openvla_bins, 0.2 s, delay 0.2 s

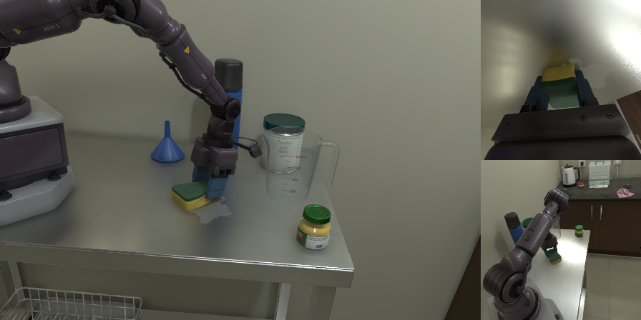R -74 60 816, -24 93 28, 61 37 -70, 46. Camera 1292, 7 -90 -43

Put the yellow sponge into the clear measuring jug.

129 112 122 128 128 128 119
